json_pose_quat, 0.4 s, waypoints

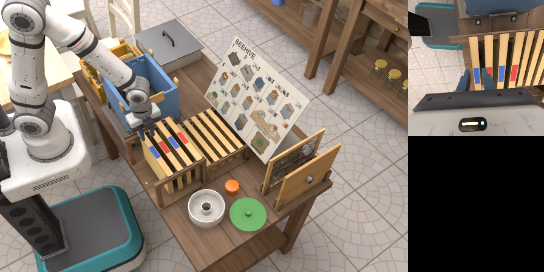R 385 -133 231, 1 -1 -100, 99 14 0, 28. Base. Camera 226 -966 1288, 25 56 -79, 91 -42 0
{"arm": {"position": [0.385, -0.133, 0.231], "rotation": [0.004, 0.654, 0.756, 0.000], "gripper": 0.028}, "base": [0.000, 0.000, 0.000]}

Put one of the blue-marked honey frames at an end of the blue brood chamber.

{"arm": {"position": [0.391, -0.172, 0.188], "rotation": [0.004, 0.654, 0.757, -0.001]}}
